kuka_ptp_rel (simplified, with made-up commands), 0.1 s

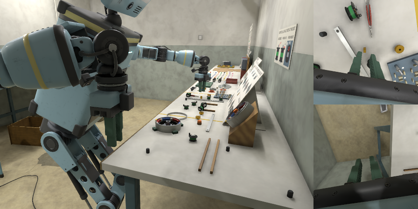R joints 135 109 -99 136 93 -101 -145, 267 -464 168, -1 1 -100, 13 99 1, 21. L joints 103 64 -84 56 -92 82 -59, 527 611 64, 0 1 -100, 78 63 0, 21. Torso joints 416. Base. Camera 433 -896 385, -15 95 -28, 99 15 0

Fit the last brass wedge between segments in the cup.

L: PTP_REL {A1 -0.51, A2 -0.02, A3 0.05, A4 0.10, A5 0.05, A6 -0.44, A7 2.87}
